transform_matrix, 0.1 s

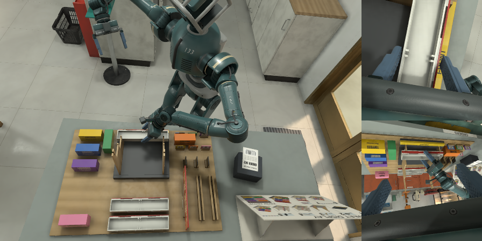R 387 -186 321, 11 69 -71, -99 16 0, 110. L 454 172 80, 43 -30 -85, -58 -81 -1, 65. Base. Camera 721 672 1086, -39 -38 -84, -79 61 9
right matrix: -0.119 -0.986 0.114 0.387 -0.705 0.165 0.690 -0.186 -0.699 0.001 -0.715 0.321; gripper: 0.110
left matrix: 0.687 -0.583 0.433 0.454 -0.499 -0.812 -0.302 0.172 0.528 -0.009 -0.849 0.080; gripper: 0.065
base: 0.000 0.000 0.000

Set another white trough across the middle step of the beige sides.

right matrix: -0.118 -0.986 0.114 0.387 -0.705 0.165 0.690 -0.186 -0.699 0.001 -0.715 0.321
left matrix: 0.686 -0.583 0.436 0.456 -0.499 -0.812 -0.301 0.173 0.530 -0.011 -0.848 0.110
